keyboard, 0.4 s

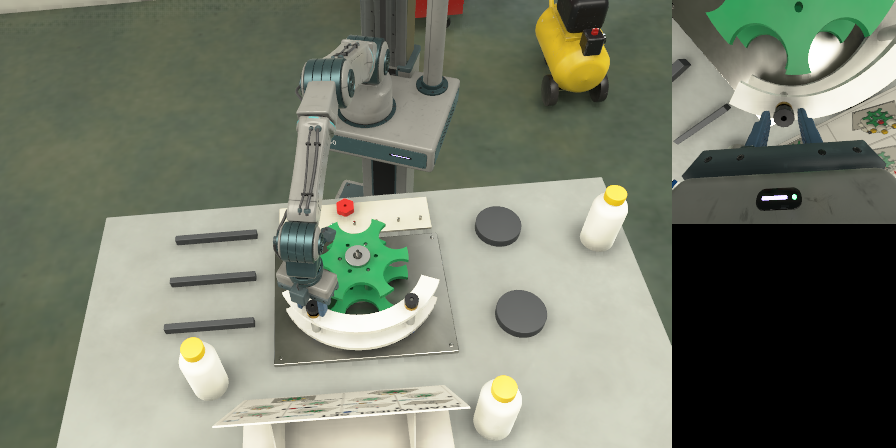R -123 1129 665, 0 100 0, 91 0 -42, 39. Base. Camera 1259, -5 79 61, 100 7 0

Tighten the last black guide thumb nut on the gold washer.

> q1 x39
